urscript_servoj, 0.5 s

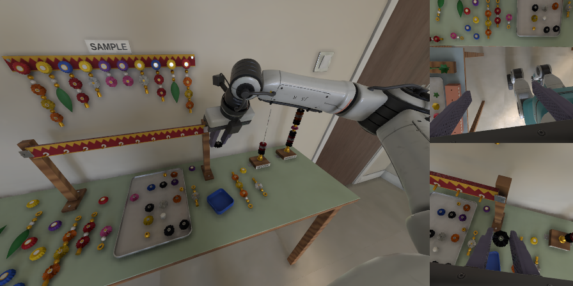R joints 106 53 -89 113 -102 85 -118, 534 -233 240, 50 -2 -87, -4 -100 0, 35. L joints 1 128 44 117 -35 103 -131, 260 267 378, 0 0 -100, 0 -100 0, 128. Torso joints 308. Head -26 33. Camera 150 -38 517, 75 -36 -55, -43 -90 0
servoj([1.8580, 0.9266, -1.5502, 1.9646, -1.7759, 1.4837, -2.0621]) # right
rq_move(186) # right
servoj([0.0185, 2.2351, 0.7601, 2.0361, -0.6087, 1.7920, -2.2915]) # left
rq_move(0) # left
set_torso([0.308])
set_head([-0.4457, 0.5828])

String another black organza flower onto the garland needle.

servoj([1.9277, 1.0738, -1.4941, 1.8069, -1.7274, 1.5915, -2.2472]) # right
rq_move(191) # right
set_head([-0.4434, 0.5827])
